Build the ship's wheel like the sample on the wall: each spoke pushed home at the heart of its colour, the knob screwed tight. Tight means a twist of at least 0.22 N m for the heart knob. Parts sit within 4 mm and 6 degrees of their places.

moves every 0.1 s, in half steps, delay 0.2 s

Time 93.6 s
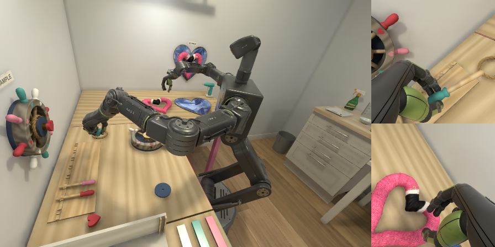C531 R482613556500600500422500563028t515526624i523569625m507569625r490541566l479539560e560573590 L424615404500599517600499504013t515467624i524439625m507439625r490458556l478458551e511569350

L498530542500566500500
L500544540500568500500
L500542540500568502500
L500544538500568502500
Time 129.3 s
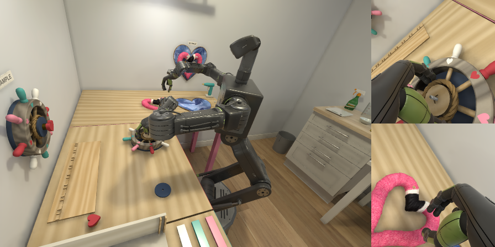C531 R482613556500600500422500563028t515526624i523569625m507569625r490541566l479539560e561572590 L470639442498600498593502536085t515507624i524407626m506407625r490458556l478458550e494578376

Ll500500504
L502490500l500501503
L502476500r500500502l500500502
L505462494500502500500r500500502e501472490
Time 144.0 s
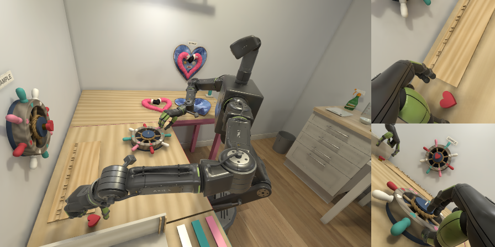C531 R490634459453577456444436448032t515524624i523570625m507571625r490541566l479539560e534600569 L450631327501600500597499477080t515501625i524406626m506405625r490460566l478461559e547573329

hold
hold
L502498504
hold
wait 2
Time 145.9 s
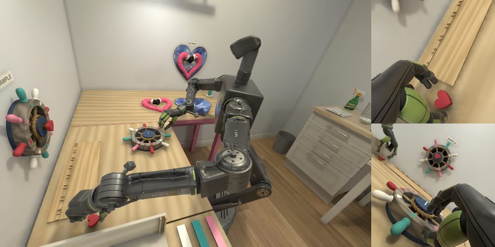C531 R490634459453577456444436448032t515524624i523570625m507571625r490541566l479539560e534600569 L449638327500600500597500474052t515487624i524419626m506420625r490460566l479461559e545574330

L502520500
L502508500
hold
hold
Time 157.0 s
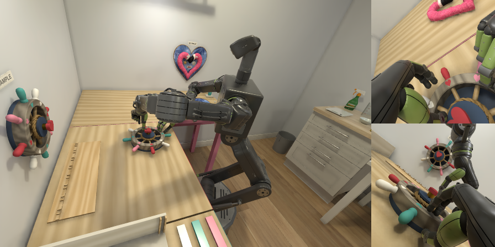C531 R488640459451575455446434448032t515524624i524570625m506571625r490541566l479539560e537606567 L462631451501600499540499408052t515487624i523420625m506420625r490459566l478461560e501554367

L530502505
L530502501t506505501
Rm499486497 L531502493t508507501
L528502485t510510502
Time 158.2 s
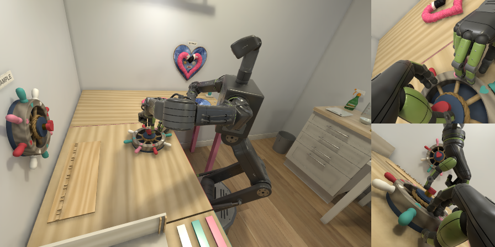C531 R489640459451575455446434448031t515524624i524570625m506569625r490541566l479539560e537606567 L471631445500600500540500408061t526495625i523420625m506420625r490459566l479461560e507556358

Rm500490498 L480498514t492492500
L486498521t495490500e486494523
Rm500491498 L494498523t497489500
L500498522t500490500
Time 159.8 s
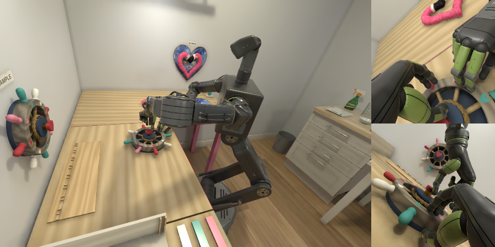C531 R489640459451575455446434449032t515524624i524570625m507571626r490541566l479539560e537606567 L472631448500600500540500408043t526478624i523420625m506420625r490459566l479461560e506556359

L469502485t485512499
L468500497t485502499
Ri500501500m499490498 L475500509t489495499
L482498518t492492500
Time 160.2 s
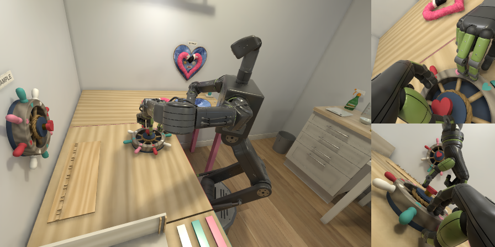C531 R489640459451575455446434448032t515524624i524570625m506571626r490541566l479539560e537606567 L469632444500600500540499409064t521499624i523420625m506420625r490459566l479461560e507558358

L490498523t496491500
Ri500499500m500490498 L497498526t500490500
Ri500499500 L505498525t503490501
L514498522t505490501
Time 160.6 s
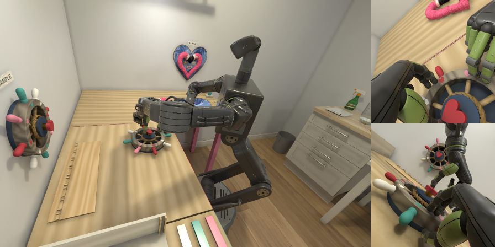C531 R488640459451575455446434448032t515524624i524571625m505571625r490541566l479539560e537606567 L464632447500600500540500408061t508496623i523420625m506420625r490459566l479461560e504558361

Rm500490498 L520498516t507492501
L525500509t508494500
L528500499t508498500e507488493
L527500491t508501500
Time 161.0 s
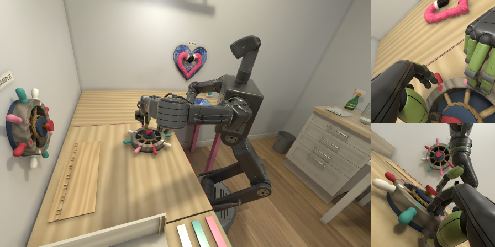C531 R488640459451575455446434448032t515524624i524570625m506571625r490541566l479539560e537606567 L466632452500600500540500408050t509485624i523420625m506420625r490459566l479461560e502557364

L522500482t506505501
L515502475t505508501
L505502470t502510501
L497504470t499512501
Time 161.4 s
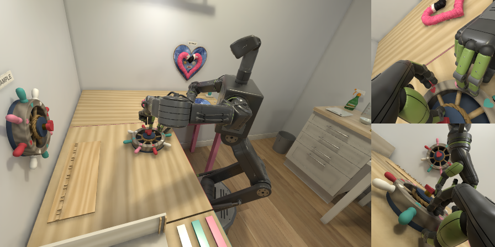C531 R488640459451575455446434448032t515524624i524570625m506571626r490541566l479539560e537606567 L471631451500600500540500408043t517478623i523420625m506420625r490459566l479461560e504556362

L489504471t494514501
Rm500488496 L481504474t492516501
L472504481t487516501
Rm499487496 L467500491t483510500
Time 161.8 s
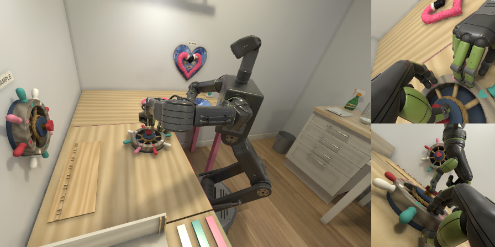C531 R489640459451575455446434448033t515524624i524571625m506573626r490541566l479539560e537606567 L471631446501600500540500408048t528482624i523420625m506420625r490459566l479461560e506557358

Rm499486496 L470498503t484500500
L478498516t488493500
L488498523t493490500
L495498526t497488500e488492519
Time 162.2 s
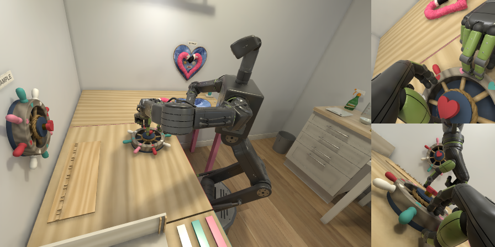C531 R488640459451575455445434448032t515524624i524570625m506571625r490541566l479539560e537606567 L466632445500600500540500408065t514500624i523420625m506420625r490459566l479461560e506558359

L504498524t501488500e490488519
L512498521t505489500
L520500516t507491500
Rm500487497 L525500511t508494500
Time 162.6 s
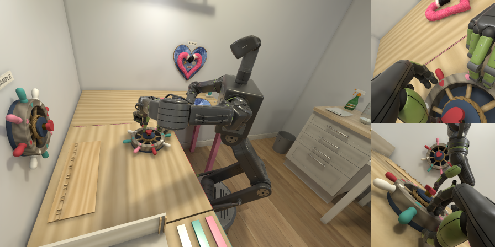C531 R488640459451575455446434448032t515524624i524570625m506571625r490541566l479539560e537606567 L464632450500600500540500408056t506491624i523420625m506420625r490459566l479461560e503557363

L526500503t509497501
L527500495t509501501
L524500484t508504501
Rm499486496 L518502480t506507501
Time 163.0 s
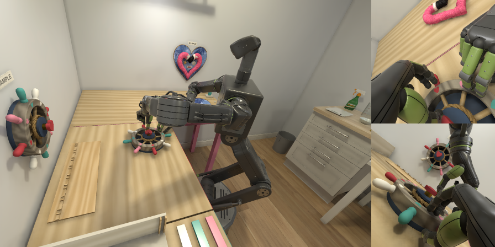C531 R488640459451575455446434448032t515524624i524570625m507571625r490541566l479539560e537606567 L468632452500600500539500408045t511480623i523420625m506420625r490459566l479461560e502556364

Lt503509501
Lt500511501
L501502494t498512501
Lt496512500
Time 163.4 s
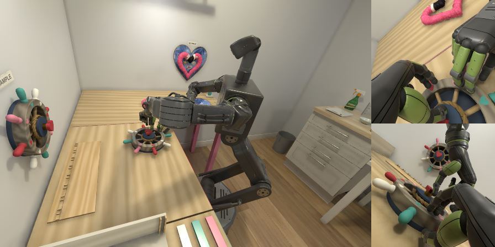C531 R488640459451575455446434448032t515524624i524570625m506571625r490541566l479539560e537606567 L472632450500600500540500408045t521479624i523420625m506420625r490459566l479461560e504556361

Lt494512500
Rm499485496 L499502486t493511500
L498502476t492510500
L493502471t491509500
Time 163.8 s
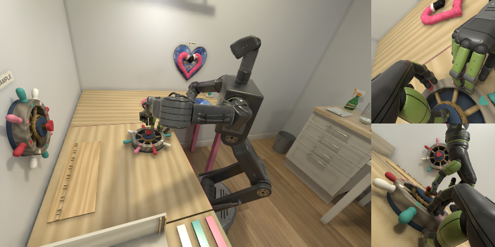C531 R488640459451575455446434448032t515524624i524570625m506571625r490541566l479539560e537606567 L472632450500600500540500408050t521485624i523420625m506420625r490459566l479461560e504556361

L485502472t489508499
Ri499500500m500484495 L476500479t488503499e505502492
L473498487t489498499
L478498484t492493499
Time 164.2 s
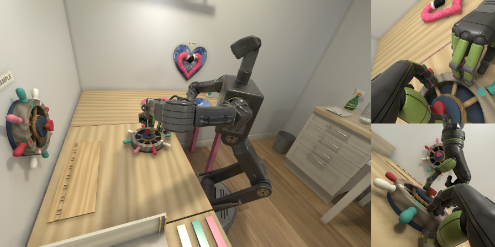C531 R488640459451575455446434448032t515524624i524570625m506571626r490541566l479539560e537606567 L471632445500600500540500408062t518497624i523420625m506420625r490459566l479461560e507557358

Ri501500500 L487500472t496491500
Ri501500500m499485495 L509500475t501492500
L531502491t506495501
L532502501500482500500
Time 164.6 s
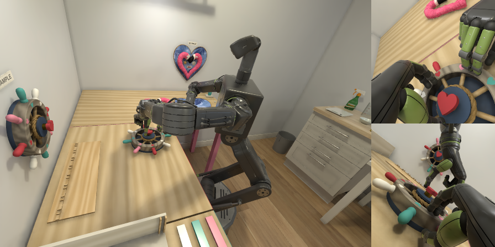C531 R488640459451575455446434448032t515524624i523570625m507571625r490541566l479539560e537606567 L466632441500600500540500408057t508492623i523420625m506420625r490459566l479461560e508558356

L518500504500460500500t505499500e505506494
L506498503500446500500t502499500e500518496
L502500502500436498500
L500498502500430500500
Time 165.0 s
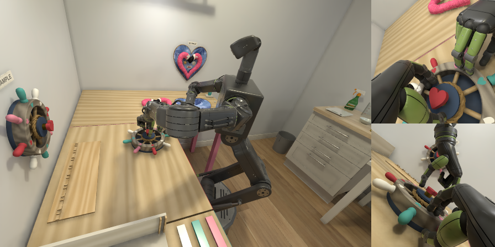C531 R488640459451575455446434448032t515524624i524570625m506570625r490541566l479539560e537606567 L472633440500600500557500418052t514487624i523420625m506420625r490459566l479461560e510559353

L500496502500422500500
L500496504500410500500
Rm500486496 L500498504500402500500e451504567
L502500502500400500500
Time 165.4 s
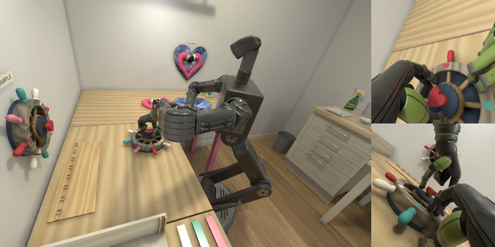C531 R488640459451575455446434448032t515524624i524570625m506570625r490541566l479539560e537606567 L471633440501600500588499453052t515486624i523420625m506420625r490459566l479461560e507562356

L502500502500398500500e450504591
L502500502500398500500
Rm499486497 L502500502498400498500e466502591
L504502500498400496500e475486586
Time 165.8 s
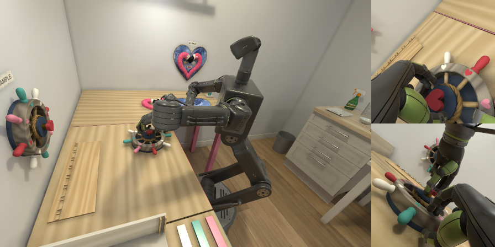C531 R488640459451575455445434449032t515524624i524570625m507570625r490541566l479539560e537606567 L471632440500600501597500525052t515486624i523420625m506420625r490459566l479461560e496563372

L504498500498404498500e485462583
L500496500500416500500e493456568
Rm499487496 L500498500500440500500e497476544
L500498500500472500500
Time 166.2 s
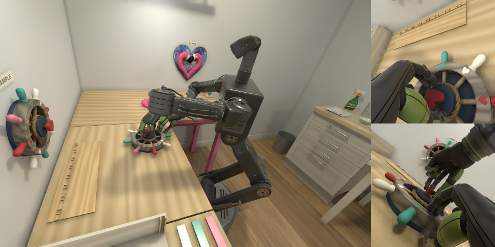C531 R488640459451575455446434449032t515524624i524570625m507570625r490541566l479539560e537606567 L471633441500600500554500584052t515486624i523420625m506420625r490459566l479461560e491560391

L502500498500492500500
Rm499487496
hold
Rm499488496 L502498496500514500500
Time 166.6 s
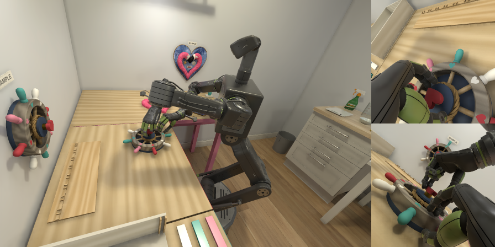C531 R488640459451575455446434449032t515524624i524570625m506570625r490541566l479539560e537606567 L471633441500600500529500596052t515486624i523420625m506420625r490459566l479461560e490557396

L505498494500542500500
L507498493500570500500
Rm499488497 L507498493500590500500e516478445
L505498494500598500500e523474434
